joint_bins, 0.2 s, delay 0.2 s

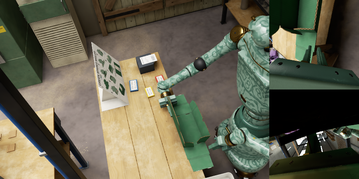R joints 49 15 -27 49 136 -90 115, 589 -75 849, 8 98 -17, -99 9 6, 3. L joints 40 62 -60 129 47 -64 -17, 458 209 836, 57 -28 -77, -77 14 -63, 19. Torso joints 289. Base. Camera 882 823 2316, -7 -63 -78, -95 29 -15

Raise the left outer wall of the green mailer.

128 128 128 128 128 128 128 0 100 121 124 117 44 134 140 35 128 128 128 128
